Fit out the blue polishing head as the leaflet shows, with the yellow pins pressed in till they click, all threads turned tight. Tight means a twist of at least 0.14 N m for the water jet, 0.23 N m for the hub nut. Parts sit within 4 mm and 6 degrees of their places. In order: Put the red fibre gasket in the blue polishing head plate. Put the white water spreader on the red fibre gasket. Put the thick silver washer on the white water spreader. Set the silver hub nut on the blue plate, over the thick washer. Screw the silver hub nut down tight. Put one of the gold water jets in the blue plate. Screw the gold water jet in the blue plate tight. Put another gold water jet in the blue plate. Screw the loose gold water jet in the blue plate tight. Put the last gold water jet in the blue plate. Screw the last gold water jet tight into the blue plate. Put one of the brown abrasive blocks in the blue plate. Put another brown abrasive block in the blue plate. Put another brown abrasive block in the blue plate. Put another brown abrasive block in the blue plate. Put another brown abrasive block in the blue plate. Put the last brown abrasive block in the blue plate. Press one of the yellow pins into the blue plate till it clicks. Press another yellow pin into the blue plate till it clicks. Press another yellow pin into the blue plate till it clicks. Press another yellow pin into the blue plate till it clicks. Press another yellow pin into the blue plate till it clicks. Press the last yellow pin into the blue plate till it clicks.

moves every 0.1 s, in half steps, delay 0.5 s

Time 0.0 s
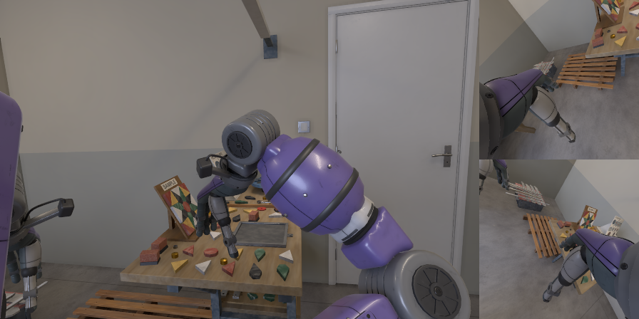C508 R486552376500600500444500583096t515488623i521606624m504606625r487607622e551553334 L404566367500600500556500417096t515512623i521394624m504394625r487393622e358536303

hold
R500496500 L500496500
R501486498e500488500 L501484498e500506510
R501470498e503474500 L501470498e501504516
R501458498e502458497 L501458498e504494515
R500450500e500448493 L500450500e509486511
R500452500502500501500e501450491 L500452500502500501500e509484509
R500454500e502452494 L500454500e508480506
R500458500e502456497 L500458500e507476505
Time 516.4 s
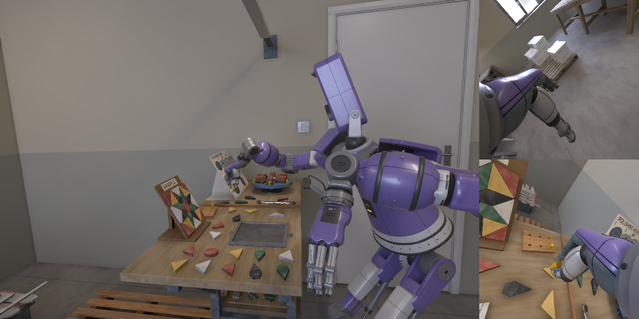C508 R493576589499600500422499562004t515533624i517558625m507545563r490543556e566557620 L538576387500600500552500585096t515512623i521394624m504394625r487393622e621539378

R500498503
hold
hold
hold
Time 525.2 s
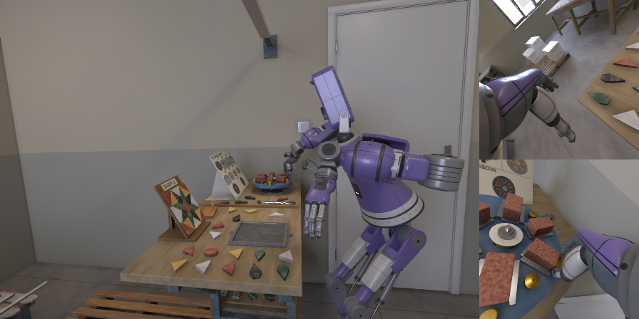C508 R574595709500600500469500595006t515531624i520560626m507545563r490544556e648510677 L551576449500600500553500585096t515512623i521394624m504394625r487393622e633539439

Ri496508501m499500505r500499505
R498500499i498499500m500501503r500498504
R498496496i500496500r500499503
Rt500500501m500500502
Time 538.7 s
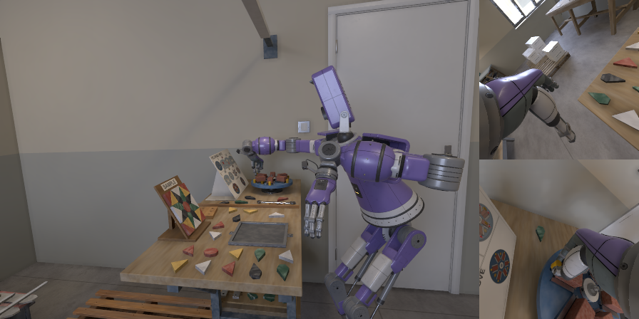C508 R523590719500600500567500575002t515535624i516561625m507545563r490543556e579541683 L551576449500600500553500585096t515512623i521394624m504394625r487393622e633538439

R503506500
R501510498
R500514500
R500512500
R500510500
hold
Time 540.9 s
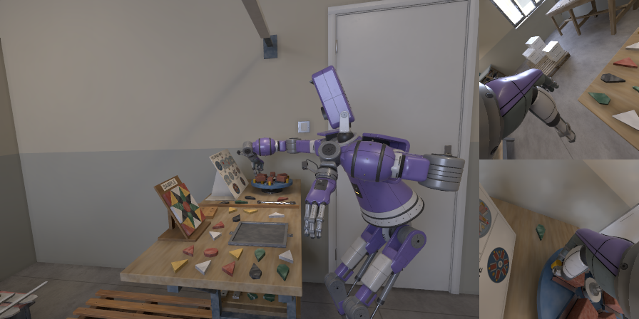C508 R524592719500600500567500575002t515536624i515561625m507545563r490543556e580542683 L551576449500600500553500585096t515512623i521394624m504394625r487393622e633539439

R501502496
hold
hold
hold
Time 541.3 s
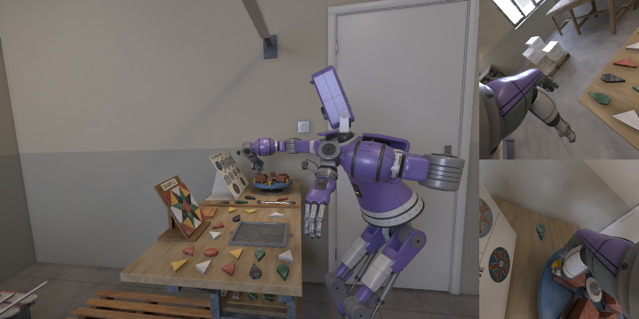C508 R523592719500600500567499575002t514536624i515561625m507545563r490543556e579542683 L551576449500600500553500585096t515512623i521394624m504394625r487393622e633538439

R500502497
hold
R501500498
R503500500
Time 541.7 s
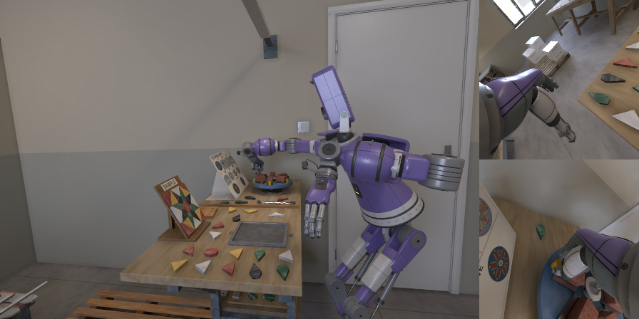C508 R523592719500600501566499575002t514536624i515561625m507545563r490543556e580542683 L551576449500600500553500585096t515512623i521394624m504394625r487393622e633538439

R504502501499500502500
R503502502
R502502504
R499502504
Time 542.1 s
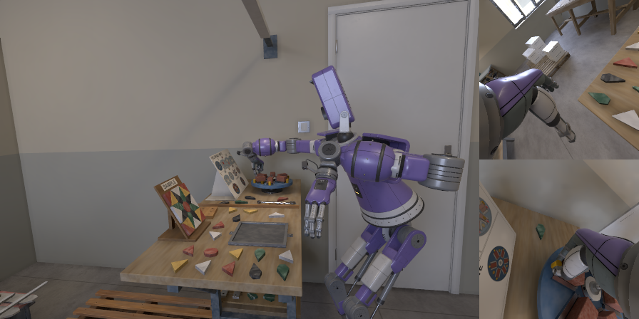C508 R524592718500600501566499575002t515536624i515561625m507545563r490543556e580542683 L551576449500600500553500585096t515512623i521394624m504394625r487393622e633538439

R498500503
hold
R499502502t503515495i503483494
hold
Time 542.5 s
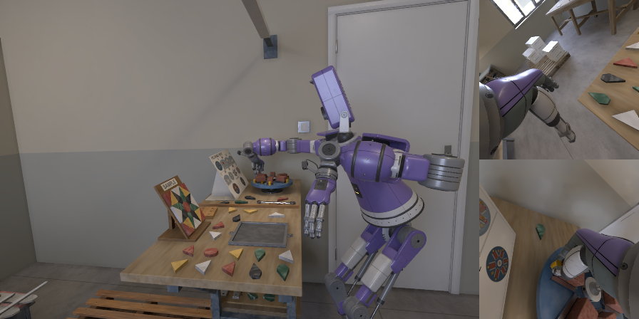C508 R524592719500600500566500575002t515535624i516561625m507545563r490543556e581542683 L551576449500600500553500585096t515512623i521394624m504394625r487393622e633538439

hold
hold
R500504500
hold
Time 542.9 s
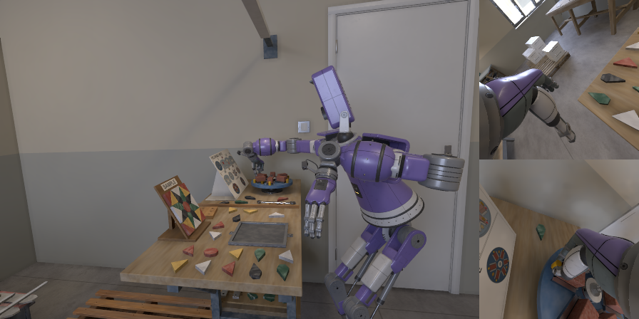C508 R524592719500600500566500575002t514535624i516560625m507545563r490543556e580542683 L551576449500600500553500585096t515512623i521394624m504394625r487393622e633538439

hold
hold
R500506500t503519493i503481492
R498512499t503520493i503480492
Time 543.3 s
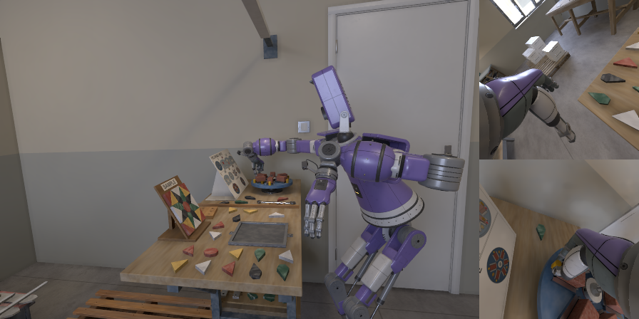C508 R524592719500600500566500575002t515535624i516560625m507545563r490543556e580542683 L551576449500600500553500585096t515512623i521394624m504394625r487393622e633538439

R498514499
R500514497
R500516497
R497516498
R496516499
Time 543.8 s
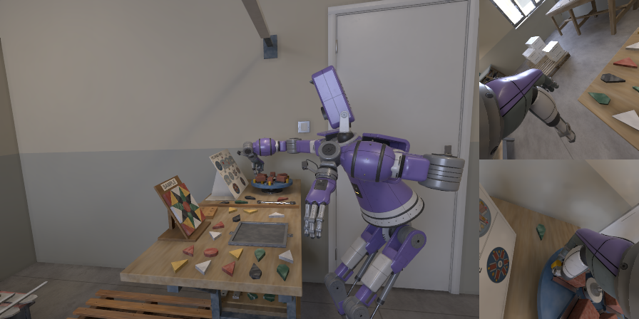C508 R524593719500600500566500575002t515535624i516560625m507545563r490543556e580542683 L551576449500600500553500585096t515512623i521394624m504394625r487393622e633538439

R497514498
R498516499
R497518498
R497520498
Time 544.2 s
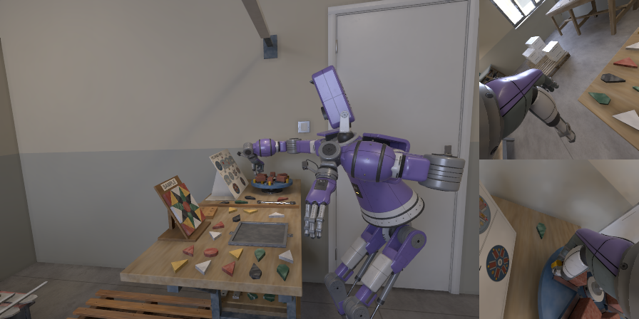C508 R524594719500600500567500575002t515535624i516560625m507545563r490543556e580543683 L551576448500600500553500585096t515512623i521394624m504394625r487393622e633538439

Rt502520492i503481493
hold
hold
R498506499t501510497i502490497
